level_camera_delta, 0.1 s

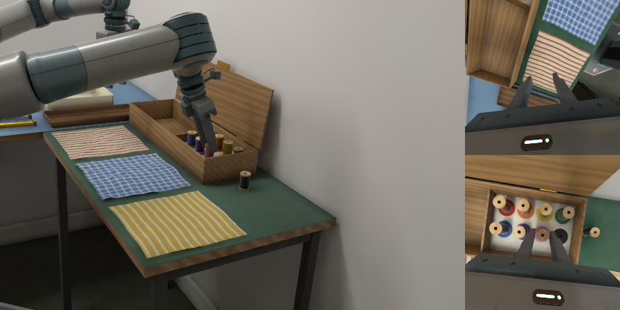R -25 548 1433, 29 94 18, 52 0 -85, 37. L -340 428 1623, 0 100 0, -48 0 -88, 54. Base. Camera 1382, 3 37 93, 100 -8 0

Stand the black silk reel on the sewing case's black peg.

R497489498500500500500 L500500500 B500500500
